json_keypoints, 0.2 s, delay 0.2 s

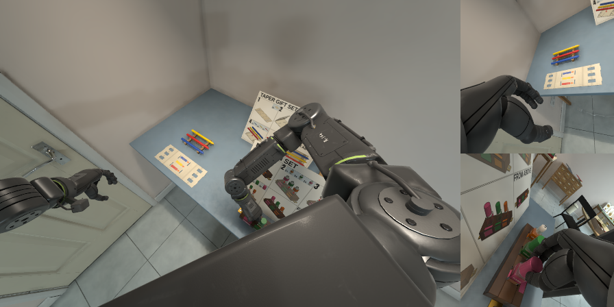R 239 -175 95, 0 0 -100, -92 -39 0, 17, tips 12 26 104, 20 56 105, 5 55 105, -8 33 54, -18 33 48. L 423 243 319, 0 0 -100, -94 33 0, 36, tips 13 -15 104, 20 -63 105, 6 -63 105, -8 -34 55, -18 -32 50. Base. Camera 121 -26 757, 53 -22 -82, -38 -92 0
{"right": {"points": [238.7, -174.5, 214.7, 255.4, -167.4, 94.7, 221.8, -181.7, 94.7], "thumb": [12.5, 26.3, 103.8], "index": [20.1, 56.2, 105.5], "middle": [5.0, 54.8, 104.8], "ring": [-8.5, 33.5, 54.0], "little": [-17.9, 33.4, 48.2]}, "left": {"points": [423.3, 242.6, 439.5, 397.0, 251.9, 319.4, 449.6, 233.2, 319.5], "thumb": [12.6, -15.0, 104.3], "index": [20.0, -63.5, 105.3], "middle": [5.7, -63.4, 105.3], "ring": [-8.3, -33.9, 55.3], "little": [-17.9, -32.5, 49.8]}, "base": [0.0, 0.0, 0.000]}

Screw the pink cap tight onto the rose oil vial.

{"right": {"points": [239.2, -173.6, 214.0, 247.6, -179.3, 94.0, 230.0, -168.7, 94.0], "thumb": [15.4, 47.7, 94.6], "index": [18.1, 42.1, 100.5], "middle": [5.0, 42.8, 99.8], "ring": [-8.4, 33.4, 50.7], "little": [-17.0, 33.3, 46.2]}, "left": {"points": [422.8, 241.5, 439.8, 396.7, 250.9, 319.8, 449.1, 232.3, 319.9], "thumb": [12.7, -14.6, 104.3], "ring": [-8.3, -34.0, 55.3], "little": [-17.3, -32.3, 49.5]}, "base": [0.1, 0.0, 0.000]}
